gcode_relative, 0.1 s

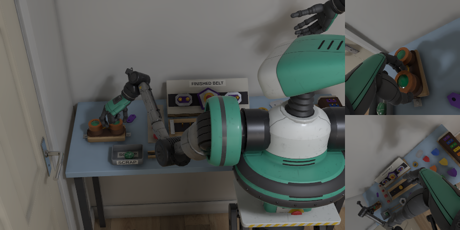R 440 -95 510, 10 91 -41, 57 -39 -73, 96, tips 15 -12 123, 21 106 124, 4 106 125, -13 107 122, -28 104 102. L 465 549 72, 1 1 -100, 28 -96 0, 58, tips 15 -10 125, 23 -83 126, 6 -83 125, -10 -41 66, -21 -39 59. Base. Camera -868 374 1171, 78 -3 -63, -4 -100 0

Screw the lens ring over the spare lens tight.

T2 G91 G1 X-0.7 Y-0.2 Z0.1 A0.1 B0.0 C4.7 S50.4
T2 M100 (thumb) 0.2 -1.2 0.0
T2 M100 (middle) 0.0 2.4 0.1
